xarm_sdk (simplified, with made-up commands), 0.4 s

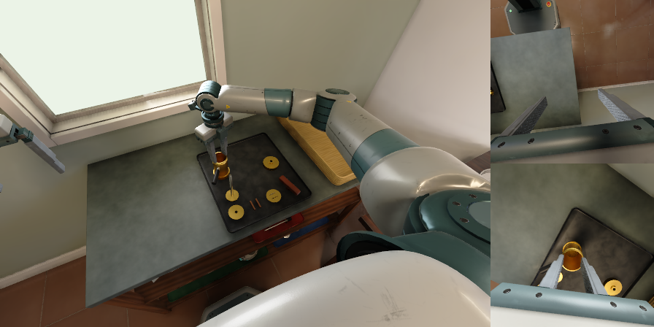R 635 -170 121, 0 0 -100, 36 -93 0, 43. L 639 335 289, 0 0 -100, 0 100 0, 128. Base. Head -26 52. Camera 122 -34 731, 56 -27 -78, -44 -90 0
right.set_servo_cartesian([635.1, -170.2, 121.1, 180.0, 0.0, 21.1])
right.set_gripper_position(283)
left.set_servo_cartesian([638.8, 335.1, 288.9, 179.9, -0.1, 180.0])
left.set_gripper_position(850)
base.move(0.0, 0.0, 0.0)
head.move(-25.8, 51.5)

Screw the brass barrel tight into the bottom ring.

right.set_servo_cartesian([634.3, -169.9, 105.0, 180.0, -0.1, -32.4])
left.set_servo_cartesian([639.7, 335.1, 288.5, 179.9, -0.1, 180.0])
